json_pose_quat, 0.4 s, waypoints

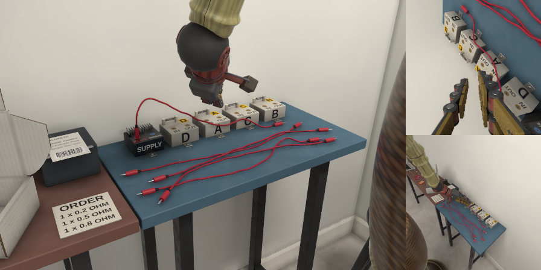R 614 -46 889, 53 -61 -59, -17 60 -78, 18. Camera 29 509 1179, 67 -59 -44, -66 -75 -1
{"arm": {"position": [0.614, -0.046, 0.889], "rotation": [0.218, -0.196, 0.869, -0.400], "gripper": 0.018}}

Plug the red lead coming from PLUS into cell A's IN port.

{"arm": {"position": [0.604, -0.096, 0.886], "rotation": [0.218, 0.093, 0.931, -0.278]}}
